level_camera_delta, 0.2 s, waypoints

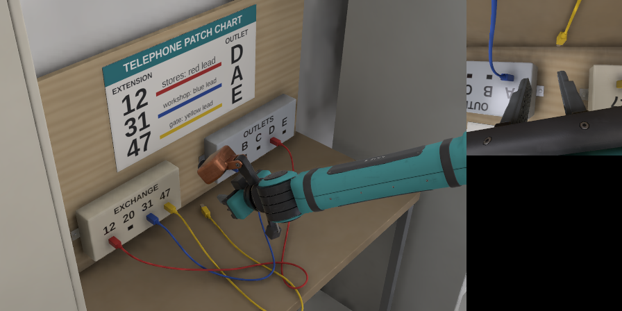R -10 858 1055, -46 53 71, -71 26 -65, 36. Camera 955, 0 58 81, 100 0 0

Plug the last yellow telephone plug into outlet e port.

R490516490477506520500
